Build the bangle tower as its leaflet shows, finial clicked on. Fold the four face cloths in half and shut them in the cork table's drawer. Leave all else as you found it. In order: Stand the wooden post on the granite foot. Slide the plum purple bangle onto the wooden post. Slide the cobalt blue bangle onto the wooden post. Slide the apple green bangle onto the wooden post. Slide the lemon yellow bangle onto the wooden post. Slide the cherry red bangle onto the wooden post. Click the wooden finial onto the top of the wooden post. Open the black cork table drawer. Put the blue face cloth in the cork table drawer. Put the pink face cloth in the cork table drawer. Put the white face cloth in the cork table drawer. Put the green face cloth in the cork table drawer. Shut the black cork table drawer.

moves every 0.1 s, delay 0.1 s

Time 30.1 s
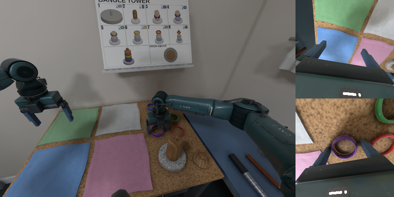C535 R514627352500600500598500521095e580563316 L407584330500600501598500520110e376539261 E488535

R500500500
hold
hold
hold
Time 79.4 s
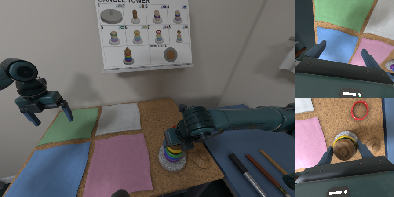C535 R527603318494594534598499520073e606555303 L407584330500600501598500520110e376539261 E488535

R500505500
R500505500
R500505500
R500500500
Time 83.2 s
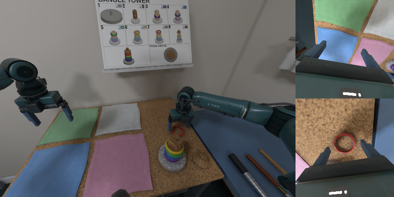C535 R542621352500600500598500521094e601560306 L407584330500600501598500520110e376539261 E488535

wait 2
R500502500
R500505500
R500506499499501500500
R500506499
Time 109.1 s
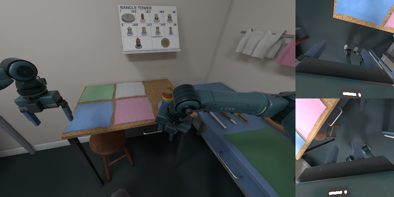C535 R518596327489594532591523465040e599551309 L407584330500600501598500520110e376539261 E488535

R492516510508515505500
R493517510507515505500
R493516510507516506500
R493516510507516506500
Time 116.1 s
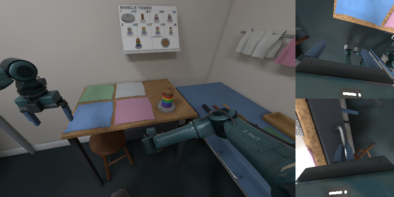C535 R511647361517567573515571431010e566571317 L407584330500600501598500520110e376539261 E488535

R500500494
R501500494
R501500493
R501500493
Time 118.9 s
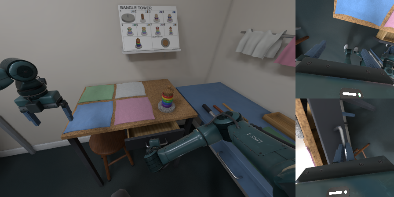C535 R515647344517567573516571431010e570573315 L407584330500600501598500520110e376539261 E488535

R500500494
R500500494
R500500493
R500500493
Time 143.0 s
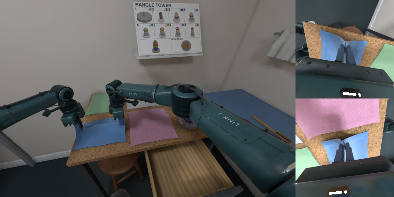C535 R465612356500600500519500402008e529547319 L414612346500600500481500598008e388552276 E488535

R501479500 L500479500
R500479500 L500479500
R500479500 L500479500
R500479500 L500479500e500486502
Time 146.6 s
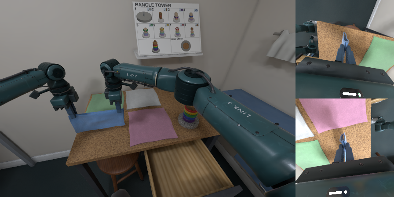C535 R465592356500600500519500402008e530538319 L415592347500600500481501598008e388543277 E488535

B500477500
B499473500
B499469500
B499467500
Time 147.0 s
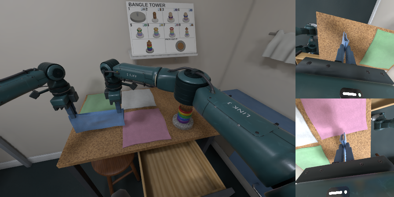C535 R465592356500600500519500402008e530538319 L414592346500600499481501598008e387543276 E488535

B500465500
B500464500
B500464501
B499465501
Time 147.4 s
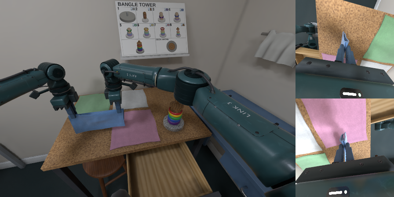C535 R465592356500600500519500402008e530538319 L414592346500600499481501598008e387543276 E488535

B499468500
B499472500
B500476500
B500481500
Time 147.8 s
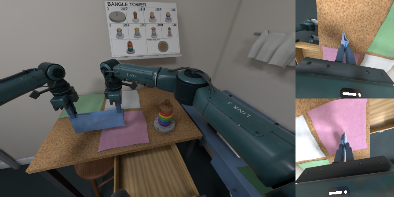C535 R465592356500600500519500402008e530538319 L414592346500600499481501598008e387543276 E488535

B500486500
B500493500
hold
hold
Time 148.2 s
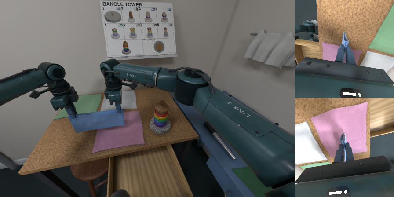C535 R465592356500600500519500402008e530538319 L414592346500600499481501598008e387543276 E488535

hold
hold
hold
R506500496 L506500497
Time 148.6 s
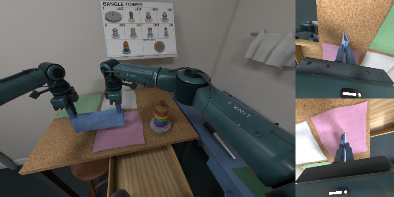C535 R465592356500600500519500402008e530538319 L414592346500600499481501598008e387543276 E488535

R513500493 L513501492
R522500489 L521501488
R527501485 L526501485
R529501484 L529501483
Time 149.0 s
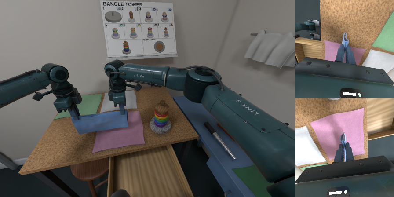C535 R473593351500600500519500402008e542537322 L422592342500600500481500598008e387543276 E488535

R530501484 L530501483
R530501484 L530502484500499500500
R529501484500499500500 L530502484
R529501484 L529501484
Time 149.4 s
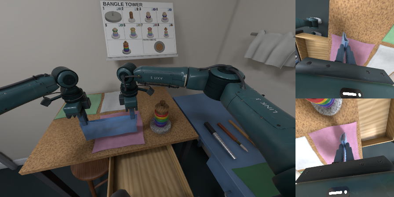C535 R485593345500600500519500402008e557537323 L435593335500600500480500598008e387544276 E488535

R529501484 L529501483e505499505
R530501484 L529501483e505498505
R530501484 L530501484e506499506
R529501484 L529501484
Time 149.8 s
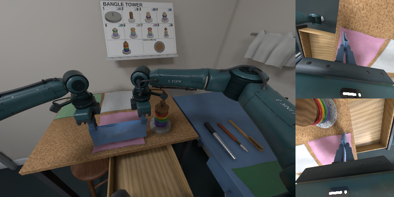C535 R498593338500600501520501402008e571537321 L448593327500600500480500598008e390544279 E488535

R529501484 L529502483
R529503484 L529503483
R529505484 L529505484
R528507484499499499500 L528507485500499500500
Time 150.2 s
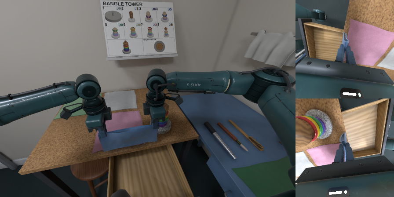C535 R510594331500600500520501402008e584537317 L460594320500600500480500598008e395545283 E488535

R527510485 L527510485
R521513489 L522513488500500500500e513523507
R515514492500500500500 L516515491e516553502
R511515494 L511516493e517560497
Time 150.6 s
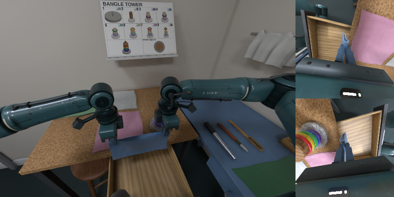C535 R519600326500600500520500402008e593540313 L469600315500600500480500598008e401557286 E488535

R508520496 L507521495e513543495
R504528498 L503528498
R501533500 L500533500
R500533501 L499534501
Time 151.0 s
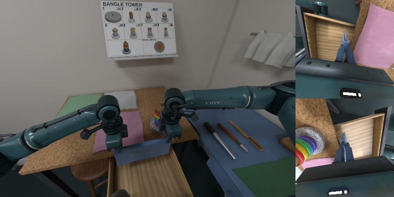C535 R521611325500600500520500402008e594545312 L471611314500600500480500598008e404570283 E488535

R500530501 L500530501
R500525500e498507501 L500525500
R500518500 L499519500
R500513501 L499514500
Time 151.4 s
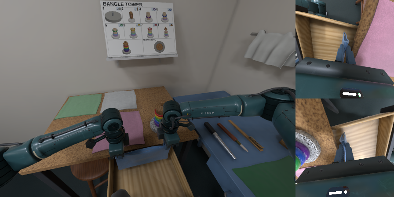C535 R522622325500600500520500402008e593549313 L471622314500600500480500598008e404575281 E488535

R500508500 L500508500
hold
hold
hold
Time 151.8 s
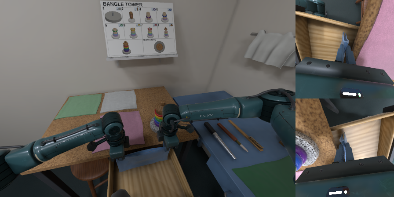C535 R522624325500600500520500402008e593550313 L471624314500600500480500598008e404576280 E488535

hold
hold
hold
R499499501
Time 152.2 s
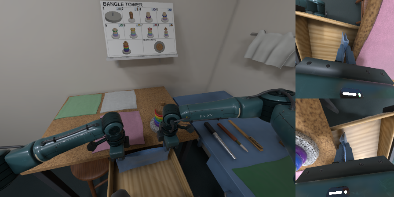C535 R522624325500600500520500402008e593550313 L471624314500600500480500598008e404576280 E488535

hold
hold
hold
hold
R500503499 L500503500
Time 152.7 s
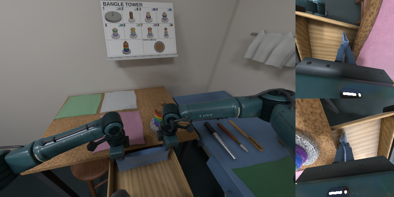C535 R521624325500600500520500402008e593550313 L471624314500600500480500598008e404576280 E488535

R500507499 L500506499
R501511497 L500510498
R501513496 L500513496
R501512493500500501500 L501513493
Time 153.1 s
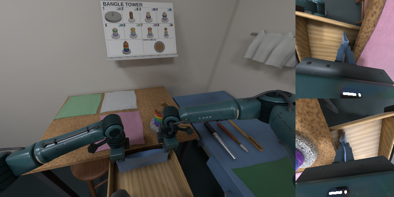C535 R522628324500600500520500402008e592552313 L471628313500600500480500598008e404578279 E488535

R502510490 L502510490
R503509487 L503508488
R503508487 L503507488
R503507487 L503507487
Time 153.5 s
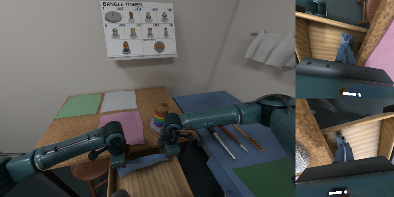C535 R522632319499600500520500402008e594554312 L472631309500600500480500598008e404580277 E488535

R503507487 L502508487
R503508488 L502509487e501512492
R503509488 L502509488e503517489
R503510488 L503510488e504517489
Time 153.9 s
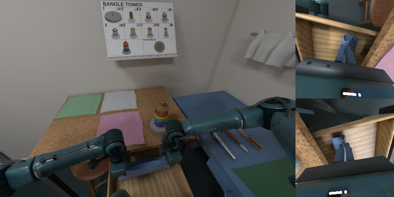C535 R524635314500600500520500402008e595556311 L473635303500600500479500598008e404585274 E488535

R503510488 L503510488e503515489
R503509489 L503510488e503514489
R502509488 L502510488e503513489
R502510488 L502510489e503512490
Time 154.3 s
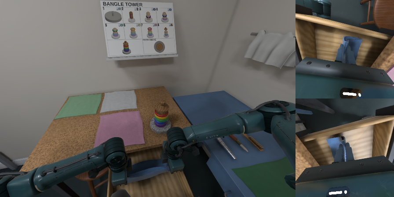C535 R525639309500600500520500402008e596559310 L475639298500600500480500598008e405591269 E488535

R502510489 L502510489e503512490
R503510489 L503510489e503511490
R503510489 L503510488e503510490
R502511490 L502511489e503509490
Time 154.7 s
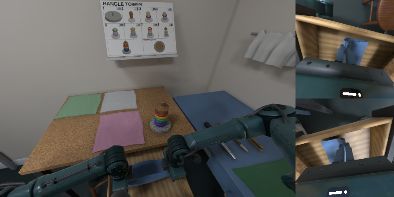C535 R526643304500600500520500402008e596562309 L476643294500600500479500598008e406596265 E488535

R502512489 L502511489e502509490
R502511490 L502512490e502508490
R502511490 L502511490e502508491
R502510492 L502510492e502506492
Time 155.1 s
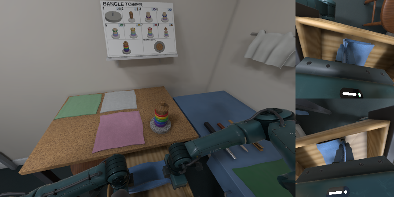C535 R527648300500600500520500402008e596565308 L477648289500600500479500598008e407599261 E488535

R502508493 L502508493e502505494
R501505495 L501506495e501503496
R501504497 L500504496e501503497
L500502498
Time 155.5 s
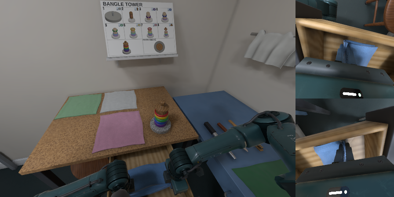C535 R527651298500600500521500402008e596566307 L477651287500600500479500598008e407601259 E488535

R500501499
hold
hold
R500499500500500500524 L500500500500500501524
R500498500 L500499500
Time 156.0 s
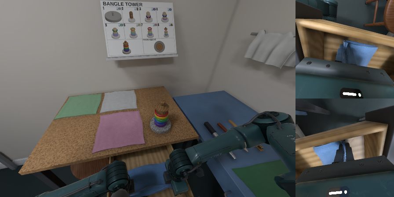C535 R527651297500600500520500402008e596567307 L477651287500600500479500598008e407601259 E488535

L500499500500500500500
hold
hold
hold
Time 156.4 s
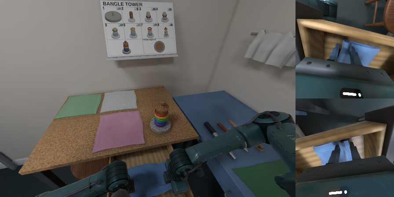C535 R527651297500600500520500402032e596566307 L477650287500600500479500598032e407601259 E488535

hold
hold
hold
hold
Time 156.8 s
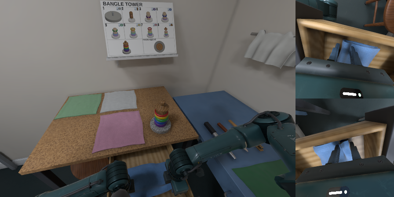C535 R527651297500600500520500402032e596566307 L477651287500600500479500598032e407601259 E488535

hold
R501496498 L501496498
R502491495 L501491495e502504495
R502484495 L501484495e504505494
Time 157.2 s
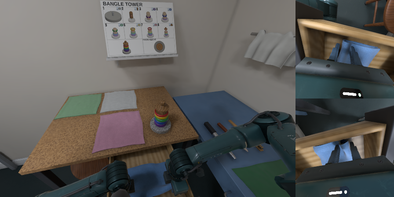C535 R528649297500600500520500402032e597566307 L477649286500600500479500598032e408602258 E488535

R502479497499499499500 L501480497e505504497
R500477502 L500477502e504501503
R499477507500500500500 L499478507
R497480512 L498480512
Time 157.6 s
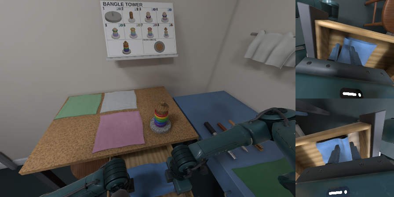C535 R528641296500600499521499402032e598561307 L477641286500600500479500598032e409602259 E488535

R496482515 L497482516
R496484517 L496483517
R496484518 L496484517
R497487516 L497487516
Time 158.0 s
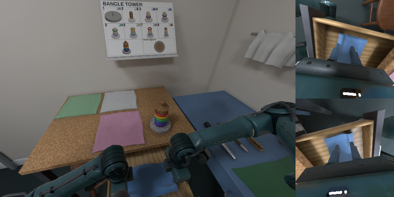C535 R526633303500600500521500402032e598556308 L476633292500600500479500598032e410599263 E488535

R497489513 L497489513
R498492509 L498492509
R498494506 L498494506
R499497503 L499497504
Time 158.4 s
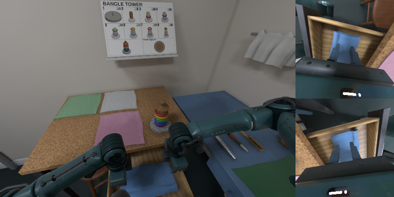C535 R525629308500600500521500402032e598554309 L475629297500600500480500598032e411598266 E488535

hold
hold
hold
R496496505500500500503e495494504 L496496504500500500503
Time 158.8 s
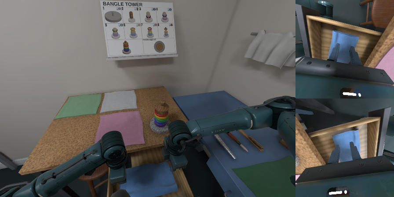C535 R525628308500600500521500402032e598554309 L475628298500600500479500598032e411597266 E488535

R491491510500500500510 L492490510500500500510
R485484517 L486484517
R482480521500500500506 L482481521500500499506e489484510
R480479524 L479479523e483475513
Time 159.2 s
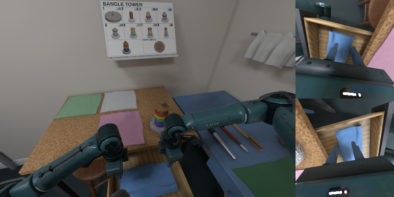C535 R520622315500600500521500402048e593550313 L469622304500600500480500598048e407593269 E488535

R479481524500500500504 L479479525500500500504e482470515
R479483526 L479483527e484470513
R479487528 L479487528e485472510
R478491530 L478491529e489477508
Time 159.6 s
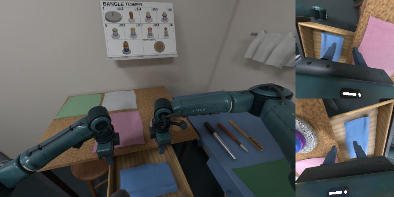C535 R511615326500600500521500402052e584547317 L461615315500600500480500598052e400581275 E488535

R479494530500501499503 L478494530500500500503
R479497530 L478497531
R479499531 L479499532
R479501531 L479501531
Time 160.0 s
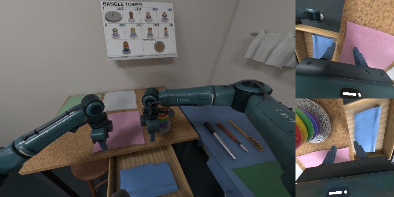C535 R502613339501600499520499402055e573547321 L451613329500600500480500598055e399576277 E488535

R479502531 L480502531500501500500
R480503530 L480502531
R480504531501501501500 L479504531
R480506531 L479506532
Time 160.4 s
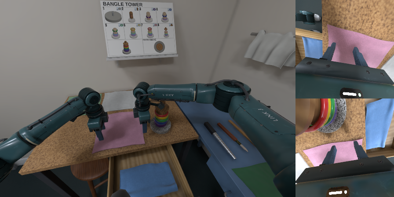C535 R493614352500600499519499402055e561549323 L443614342500600499481501598055e401572280 E488535

R481509529 L481509530
R486514521 L486513522
R492518513 L492516512
R497517507 L497515506
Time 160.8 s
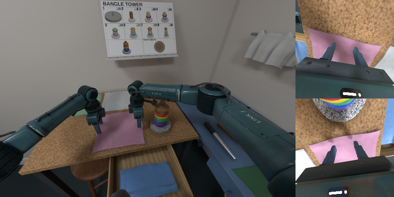C535 R487620361500600499519499402055e549552322 L437619352500600499481501598055e405571283 E488535

R499513503 L499512502
R500507501 L500507500
hold
hold
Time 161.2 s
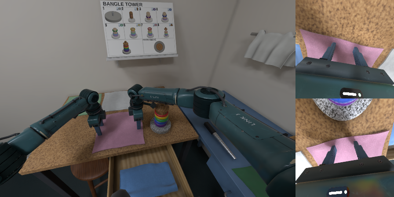C535 R487623362500600500519500402055e548554322 L436623352500600500481500598055e406573283 E488535

R500501500 L500500500
R500503501 L500503501
R500506501 L499506502
R500506501 L500507502
R500505501 L500505501
